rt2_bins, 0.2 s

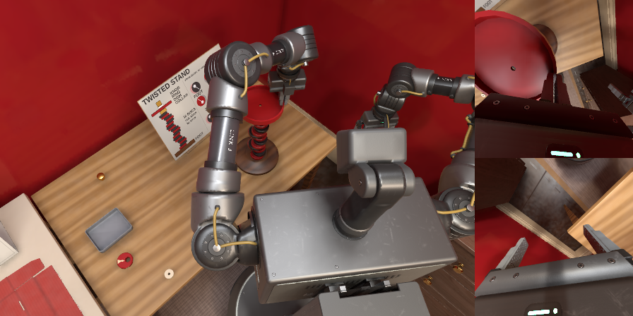R 505 -329 187, 0 0 -100, 0 100 0, 110. L 573 4 346, 0 0 -100, -1 -100 0, 4. Base. Camera -145 237 1210, 51 -5 -86, -11 -99 -1

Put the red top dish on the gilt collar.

0 128 128 128 128 128 128 0 128 128 127 128 128 128 254 128 128 128
